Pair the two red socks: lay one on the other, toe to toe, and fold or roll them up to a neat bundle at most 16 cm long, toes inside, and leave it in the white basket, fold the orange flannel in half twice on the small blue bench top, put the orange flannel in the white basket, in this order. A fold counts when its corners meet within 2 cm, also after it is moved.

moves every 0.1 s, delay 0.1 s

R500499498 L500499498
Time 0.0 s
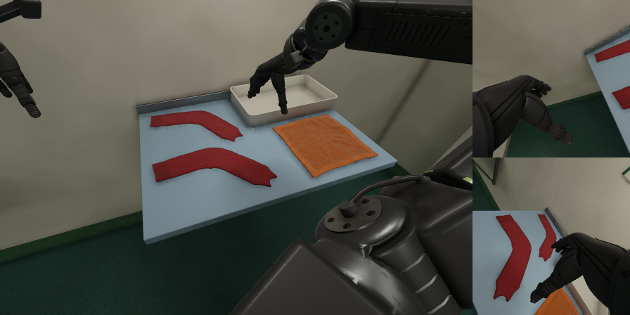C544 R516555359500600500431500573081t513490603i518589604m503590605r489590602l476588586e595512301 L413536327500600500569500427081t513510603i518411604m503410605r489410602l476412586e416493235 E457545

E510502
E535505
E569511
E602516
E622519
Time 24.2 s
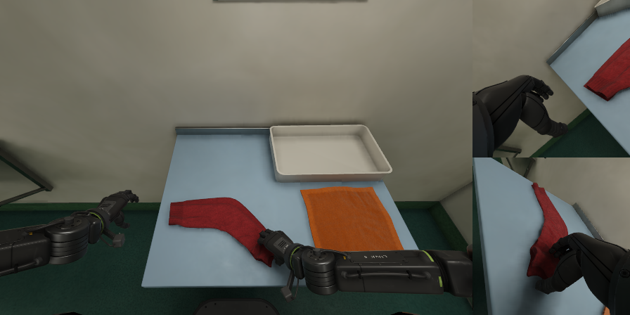C551 R523658293495600506438492578056t512505604i518574605m503574605r490574602l477575592e610587266 L421637314502598517494517402060t513497604i518424605m503424605r489425603l478425592e371552248 E500552

R500502499t501500500
hold
R500502500t501506500i500495500m500495500r500495500l500496500
R499502500l500496500
R499502501i500495500m500495500r500495500l500497500
R498501502t500507500i500495500m500495500r500495500l500501499
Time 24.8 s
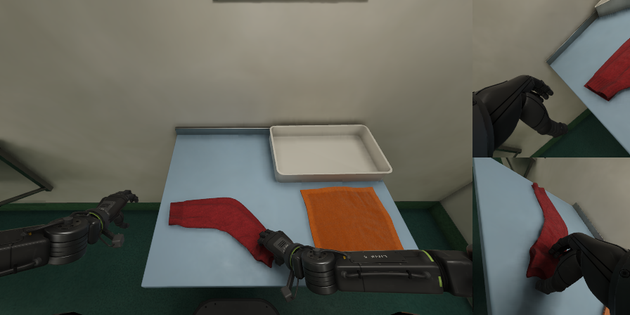C551 R523658293495600506438492578052t512505604i518570605m504570605r490571602l477570593e609587266 L421637314502598517494517402060t513497604i518424605m503424605r489425603l478425592e370552248 E500552

R498501503i500495500m500495500r500495500l499502498
R498501503t500506500i500495500m500495500r500495500l499504498
R498501502t500505500i500495500m500495500r500495500l499506498
R498501502t500505500i500495500m500495500r500495500
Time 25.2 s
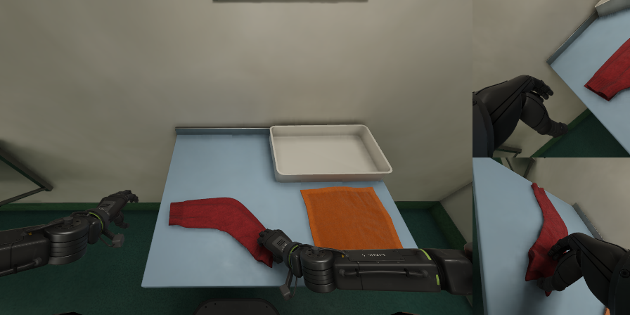C551 R522658294495600506438492578043t512510604i518565605m504565605r490565602l477570592e609587266 L421637314502598517494517402060t513497604i518424605m503424605r489425603l478425592e370552248 E500552

R498501502t500505500i500495500m500495500r500495500
R498501502t500505500i500495500m500495500r500495500
R499501502t500505500i500495500m500495500r500495500
R499501502i500495500m500495500r500495500
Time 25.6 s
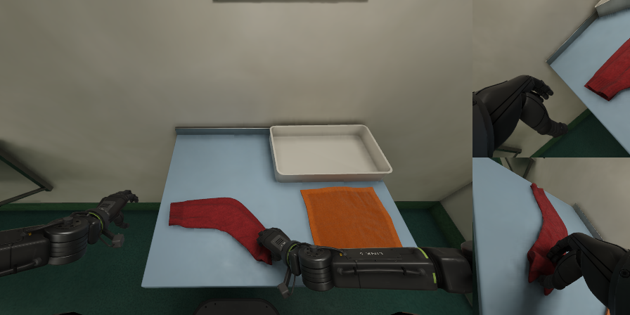C551 R521658295494600507438491578032t512515604i518560605m504559605r490558602l476575591e608588267 L421637314502598517494517402060t513497604i518424605m503424605r489425603l478425592e370552248 E500552

R499501502t500504500i500495500m500495500r500495500
R499501502t500504500i500495500m500495500r500495500
R498501502t500504500i500494500m499495500r500495500
R498501502t500504500i500494500m499495500r500495500e497500506
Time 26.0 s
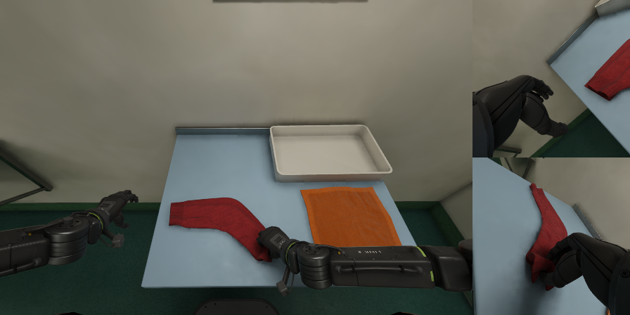C551 R521658296494600507438491578022t512519604i518554606m504553605r490552602l476575591e608588268 L421637314502598517494517402060t513497604i518424605m503424605r489425603l478425592e370552248 E500552

Rt500504500i500494500m500495500r500495500
R499502501t500504500i500494500m500495500r500494500
R499502501t500504500i500493500m500495500r500494500
R499502502t500504500i500493499m500495500r500494500
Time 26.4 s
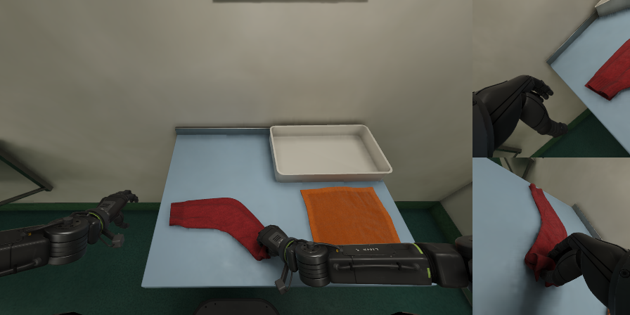C551 R520658297494600507438491578012t513523604i518548606m503548605r490546603l476575591e607588269 L421637314502598517494517402060t513497604i518424605m503424605r489425603l478425592e370552248 E500552

R499502502t500504500i500493498m500495500r500494500
R499502502t500505500i500494498m500495500
R499502501t500506500m500495500
Rm500496500r500499499
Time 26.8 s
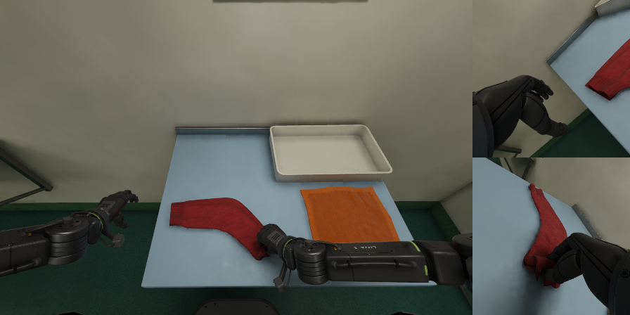C551 R519658298494600507438491578004t513525605i518541605m503542605r489539603l476575591e606588270 L421637314502598517494517402060t513497604i518424605m503424605r489425603l478425592e370552248 E500552

R501498501t500509498m500498499l500498500
R501491503t501515495i499495498m501496498
R501481507500499500500t501519494i499492497m501495498l500498501
R499472511500497500500m501495497l500498500
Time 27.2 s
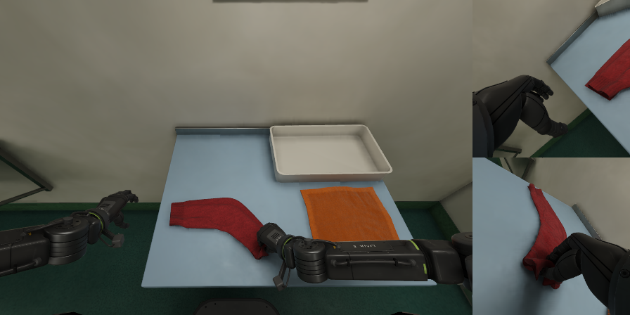C551 R519657299495600507438492578002t513526605i518541605m503541606r489538602l477573591e606588270 L421637314502598517494517402060t513497604i518424605m503424605r489425603l478425592e370552248 E500552

R497467513500496500500i498491496m500494497
R495468513500496500500l501500500
R495475510500497500500t501517494l500499500 L500499499
R497485506
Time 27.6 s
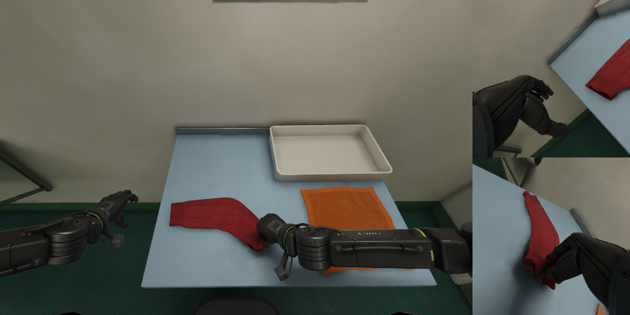C551 R518648302494600506436492576000t512528605i519541605m502540606r489538602l477572592e608583274 L421637314502598517494517402060t513497604i518424605m503424605r489425603l478425592e370552248 E500552

Rl500499500
R500497500l500499500
L501499499
hold
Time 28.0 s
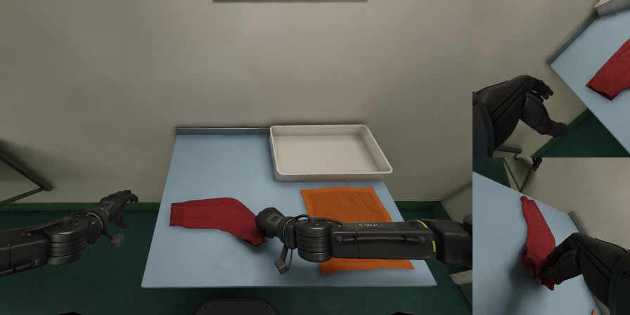C551 R517644304494600506434492575000t512528605i518542605m502540606r489538602l477570592e608581275 L421636314502598517494517402060t513497604i518424605m503424605r489425603l478425592e370552247 E500552

R499498500500499500500
R494489506500496499500e496492514
R486478514499493499500l500499500e491486524
R475468523499488499500e484479537
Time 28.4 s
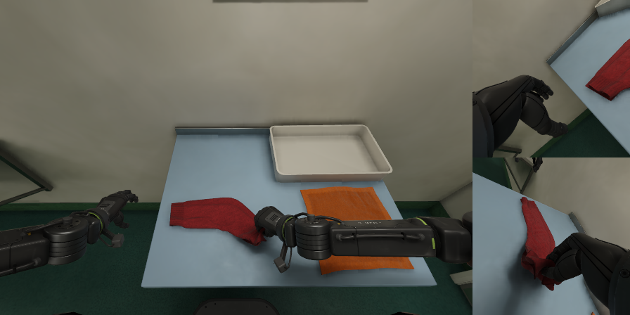C551 R516643305495600506433492574000t512528605i518542605m502540606r489538602l477569592e607581276 L421636314501598517494517402060t513497604i518424605m503424605r489425603l478425592e370552248 E500552

R465464530498484499500
R456467533498480498500
R449474534498477498500l500499500
R445485532499476498500
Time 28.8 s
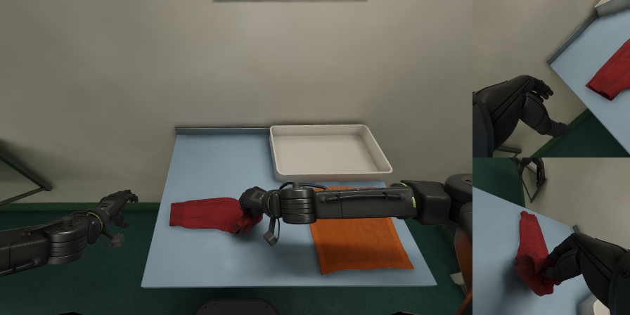C551 R505632314496600503421495561000t513528605i518542605m502540606r489538602l477568592e600574289 L421636314501598517494517402060t513497604i518424605m503424605r489425603l478425592e370552247 E500552

R442497528499476498500e441479545
R441512523499477498500e436486538
R443524518500478498500l500499500e432493531
R449535512500481499500
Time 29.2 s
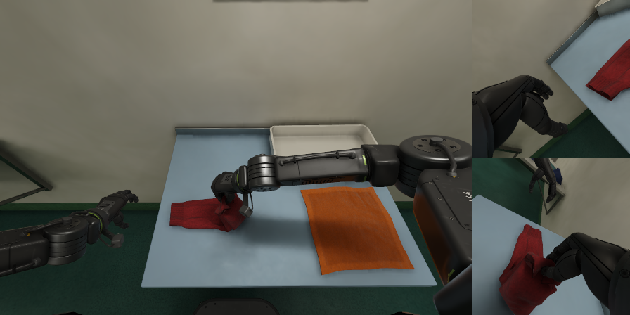C551 R487632323499600500407499538000t513528605i518542605m502540606r489538602l477568592e583567304 L421636314501598517494517402060t513497604i518424605m503424605r489425603l478425592e370552247 E500552

R458542505500484499500
R469543499500489500500l500499500
R479542495500493500500
R487536493501496500500
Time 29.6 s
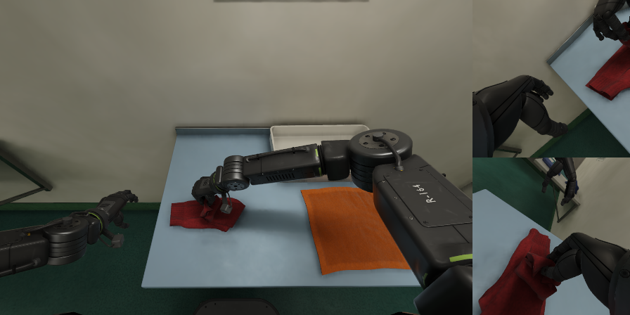C551 R473645325500600499402500521000t513528605i518542605m502540606r489538602l477566592e564569309 L422636314502598517494517402060t513497604i518424605m503424605r489425603l478425592e371552247 E500552

R492529493l500499500
R496518495501499500500
hold
Rl500499500
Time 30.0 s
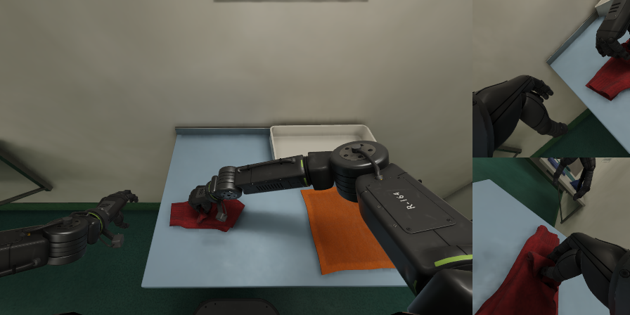C551 R470654324500600500402500518000t513528605i518542605m502540606r489538602l476566592e558575308 L422636314502598517494517402060t513497604i518424605m503424605r489425603l478425592e371552247 E500552

R501501498
hold
Rl500499500
hold
hold
Rl501499500
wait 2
R501499499
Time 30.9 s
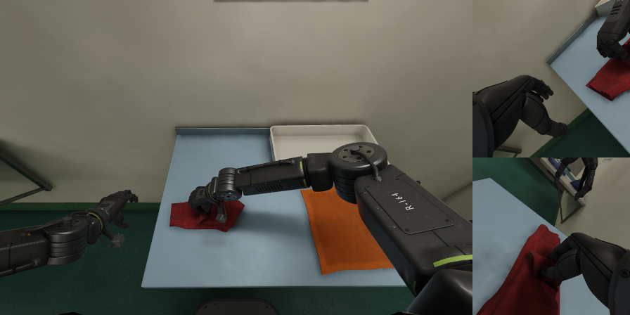C551 R470654323500600500402500518000t513528605i518542605m502540606r489538602l477563592e558576307 L422636314502598517494517402060t513497604i518424605m503424605r489425603l478425592e371552247 E500552

R501498499t500511496i499495498m501500499r499505501l500501500
Rt500497499i500511501m500514501r498518502l500504500
R501498499t499483500i500527501m500524501r500529501l500506500
R501497499t499478500i499524500m501525500r500523500l500508500
R501496499i499517499m501515499r500514499
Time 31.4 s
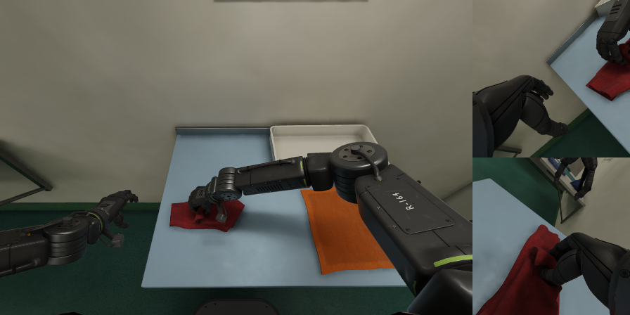C551 R470654324500600500402500518026t513520605i518559607m502558607r488560604l476569592e558576307 L422636314502598517494517402060t513497604i518424605m503424605r489425603l478425592e371552247 E500552

R501495499i500508499m501510499r501508499
R501492499r501505499
R501485499500500501500
R504477499500501502500
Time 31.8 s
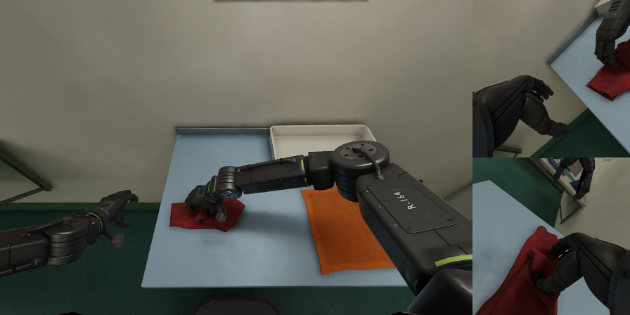C551 R470652324500600500402500518051t512508604i518571606m503571606r489571602l477573592e558575308 L422636314502598517494517402060t513497604i518424605m503424605r489425603l478425592e371552247 E500552

R517473500501502504500
R534475501501503506500e543486497
R552485502501504507500e556490490
R562496502501504508500e559494484
